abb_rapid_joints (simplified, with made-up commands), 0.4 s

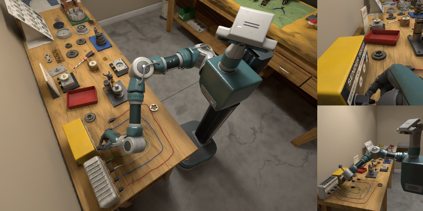R joints 100 0 -121 73 -118 93 2, 680 7 58, 69 -1 -73, -1 -100 0, 2, tips 15 35 124, 16 60 125, 6 45 63, -10 43 56, -22 42 51. Torso joints 657. Base. Camera 551 348 849, -24 -48 -85, -91 41 3
MoveAbsJ [99.5,-0.4,-120.6,72.9,-118.4,93.0,2.1], v10, fine, tool0;
g_MoveTo 1.8;
Set_thumb [15.3,35.5,123.7];
Set_index [16.5,59.9,125.4];
Set_middle [6.5,44.6,62.8];
Set_ring [-10.1,43.0,55.6];
Set_little [-21.8,41.5,50.8];
Set_torso [656.6];
Set_base [0.0,0.0,0.0];

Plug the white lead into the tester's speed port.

MoveAbsJ [99.6,-0.4,-120.5,73.2,-118.3,93.2,2.2], v10, fine, tool0;
g_MoveTo 3.3;
Set_thumb [15.4,34.3,123.8];
Set_index [16.6,60.8,125.4];
Set_middle [6.5,44.7,62.8];
Set_ring [-10.2,43.3,55.4];
Set_little [-21.0,40.7,51.4];
Set_base [-0.2,-0.1,0.0];
